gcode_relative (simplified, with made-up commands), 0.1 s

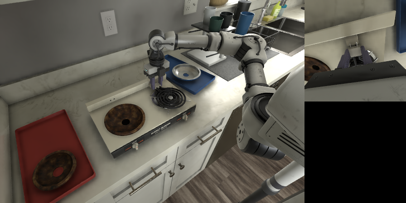R 705 22 92, 0 0 -100, -1 -100 0, 34. Base. Camera 201 393 585, 59 -41 -69, -57 -82 -1

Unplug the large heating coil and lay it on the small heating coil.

G91 G1 X0.0 Y0.0 Z0.0 A0.0 B0.0 C0.0 S46.1
